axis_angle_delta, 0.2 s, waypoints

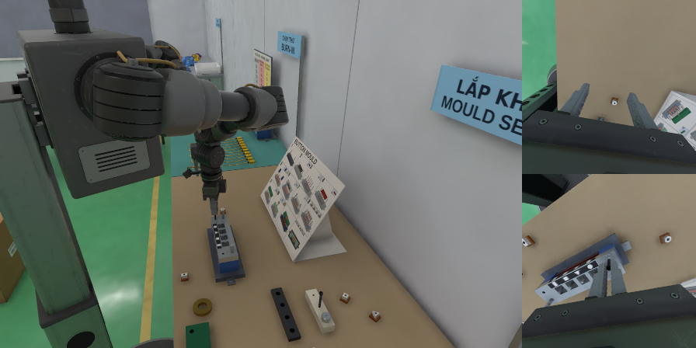R 350 52 115, 1 0 -100, 60 80 1, 8. L 440 275 143, 0 0 -100, 93 -37 0, 68. Base. Camera -53 -774 728, 52 72 -46, 81 -59 0

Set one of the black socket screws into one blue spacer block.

right position: 0.0 0.0 -0.5; gripper: 0.0
left position: 0.0 0.0 0.0; rotation: 0.13 -0.82 -0.56 0.1
base: 0.0 0.0 0.0
